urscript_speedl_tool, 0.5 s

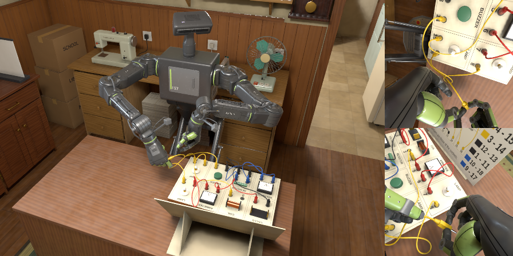R -98 918 1038, 25 84 48, 33 39 -86, 1, tips 20 35 106, 23 56 108, 6 45 63, -10 43 56, -22 42 51. L -39 864 1064, -74 57 -36, -38 -80 -47, 12, tips 15 -28 124, 15 -66 125, 6 -44 74, -10 -40 66, -22 -39 59. Base. Camera 1827, 1 58 82, 100 -1 0

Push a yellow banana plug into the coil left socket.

speedl(in_tool([0.000, 0.000, 0.000, 0.00, 0.00, 0.00]), a=5) # right
rq_move(255) # right
set_thumb([0.000, 0.000, 0.000]) # right
set_index([0.000, 0.000, 0.000]) # right
set_middle([0.000, 0.000, 0.000]) # right
set_ring([0.000, 0.000, 0.000]) # right
set_little([0.000, 0.000, 0.000]) # right
speedl(in_tool([0.012, -0.004, 0.046, -0.06, -0.41, -0.21]), a=5) # left
rq_move(224) # left
set_thumb([0.000, 0.000, 0.000]) # left
set_index([0.000, 0.000, 0.000]) # left
set_middle([0.000, 0.000, 0.000]) # left
set_ring([0.000, 0.000, 0.000]) # left
set_little([0.000, 0.000, 0.000]) # left
set_base([0.000, 0.000, 0.000])
